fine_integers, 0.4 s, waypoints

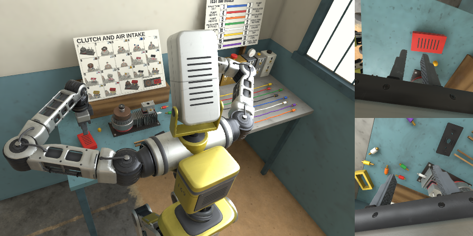R 406 -173 962, 1 0 -100, -61 79 -1, 70. L 410 277 903, -1 0 -100, 100 -1 -1, 27. Base. Camera -381 362 1696, 60 -42 -68, -49 -87 10
40628,-17326,96198,-10058,29705,-74,7043,40958,27734,90317,-22230,-22090,47,2738,0,0,0

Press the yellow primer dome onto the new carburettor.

34350,-27629,96873,-18490,25434,-52,7043,48288,22027,84676,-20587,-23685,-25,2738,12,1,0
